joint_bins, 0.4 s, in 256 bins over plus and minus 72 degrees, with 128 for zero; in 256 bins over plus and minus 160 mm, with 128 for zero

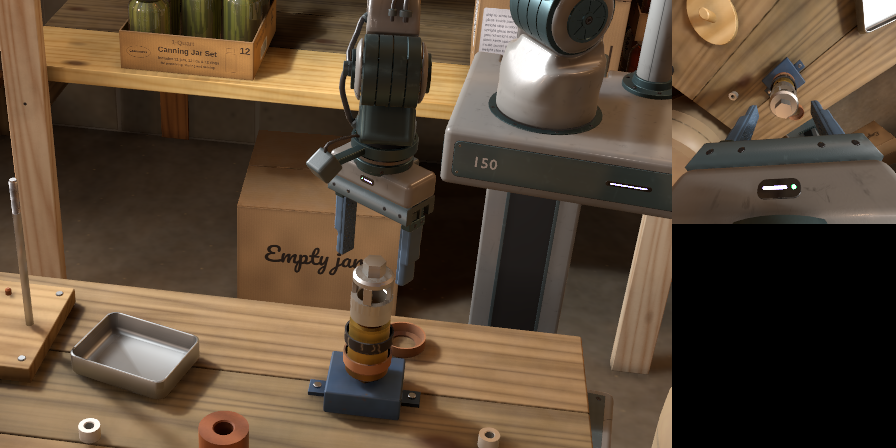R joints 49 42 46 101 -37 54 -139, 556 -145 199, 0 -1 -100, -46 -89 0, 76. Torso joints 588. Base. Camera 1580 41 879, -83 -19 -52, -25 97 5

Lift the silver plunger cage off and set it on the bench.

124 135 122 130 122 120 132 175 128 128 128 128
